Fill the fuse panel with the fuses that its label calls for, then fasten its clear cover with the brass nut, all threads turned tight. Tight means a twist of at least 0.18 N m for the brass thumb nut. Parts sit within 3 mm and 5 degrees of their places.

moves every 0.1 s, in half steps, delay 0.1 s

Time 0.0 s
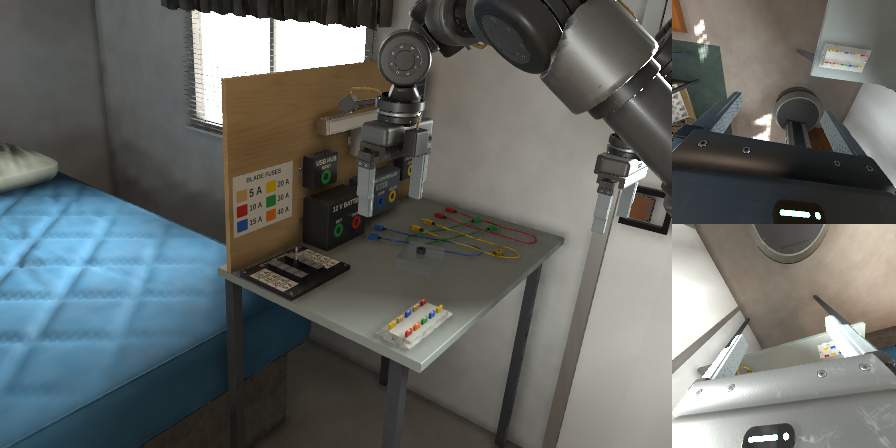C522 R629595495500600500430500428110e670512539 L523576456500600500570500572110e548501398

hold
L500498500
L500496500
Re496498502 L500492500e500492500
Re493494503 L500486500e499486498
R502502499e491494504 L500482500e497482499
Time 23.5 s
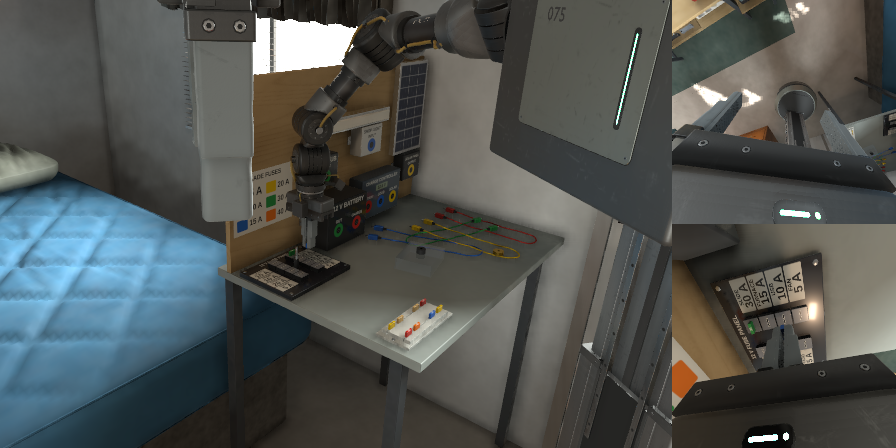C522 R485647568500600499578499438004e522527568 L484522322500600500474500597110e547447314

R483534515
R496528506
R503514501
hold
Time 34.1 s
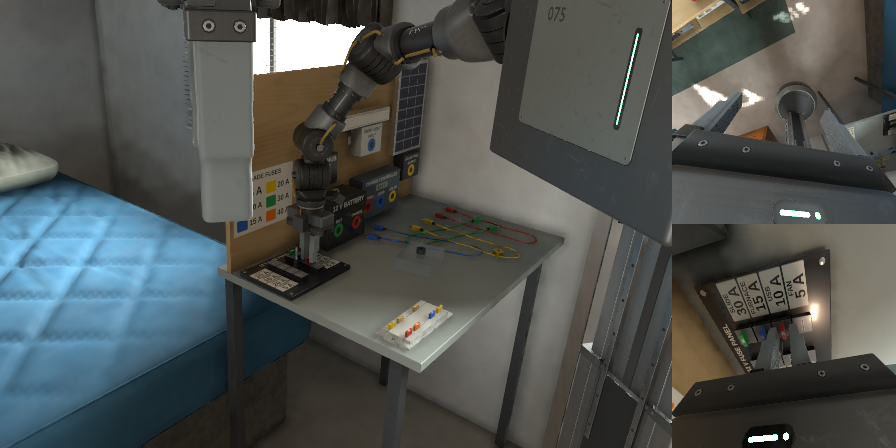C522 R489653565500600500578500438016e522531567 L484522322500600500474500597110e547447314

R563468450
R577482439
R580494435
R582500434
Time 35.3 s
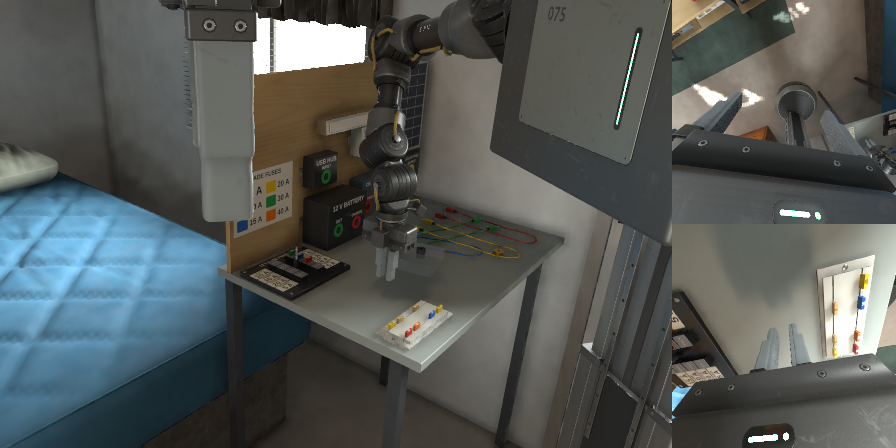C522 R534646529500600500578500438016e531528572 L484522322500600500474500597110e547447314

R564528449
R543540466
R519546484
R505538496
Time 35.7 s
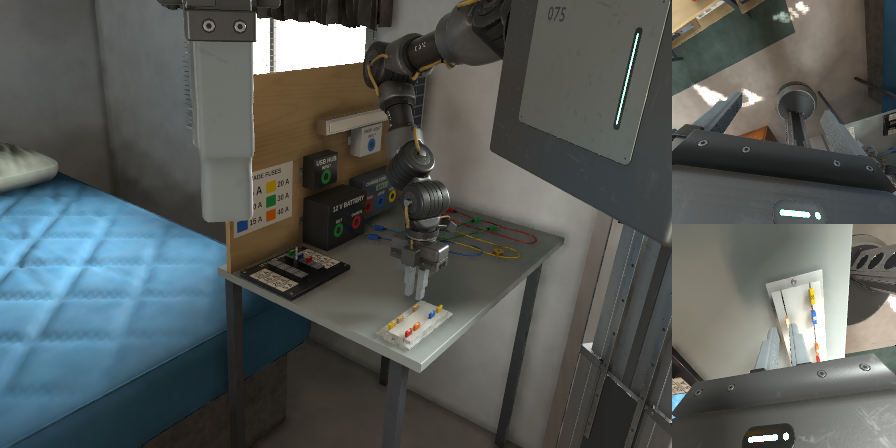C522 R548652518500600500578500438016e529540568 L484522322500600500474500597110e547447314

R502528499
R500514500
hold
hold
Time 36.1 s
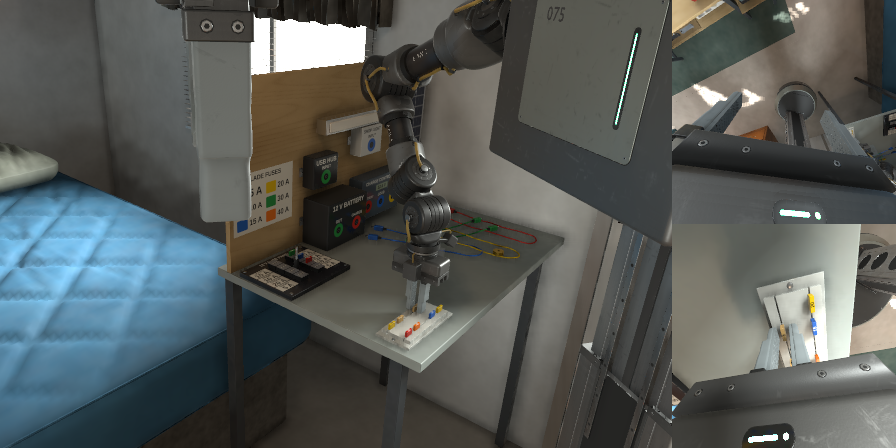C522 R548658518500600500578500438016e529545565 L484522322500600500474500597110e547447314

R500498500500500500484
hold
hold
hold
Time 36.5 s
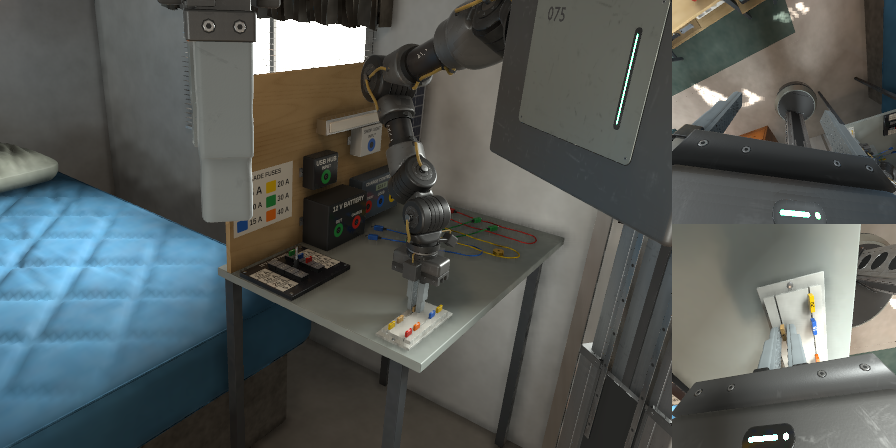C522 R548658518500600500578500438005e529545566 L484522322500600500474500597110e547447314

R500496500
R500476500
R495452504
R476440520
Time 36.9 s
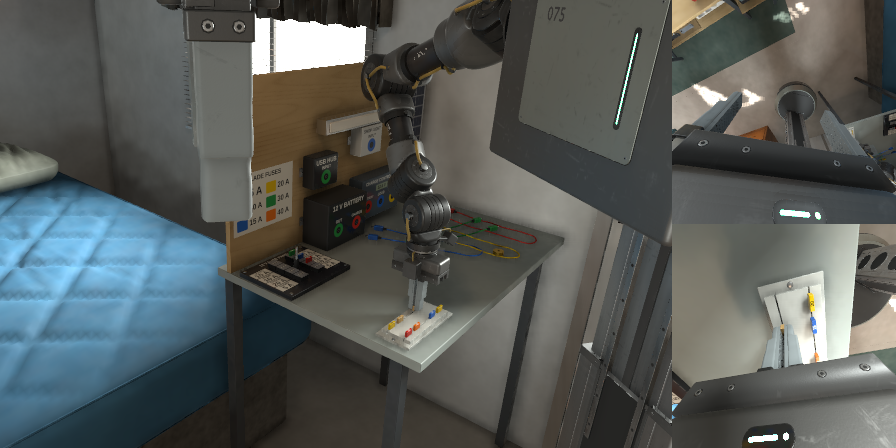C522 R548654518500600500578500438004e530541568 L484522322500600500474500597110e547447314

R452444539
R431466555
R420488565
R415498568
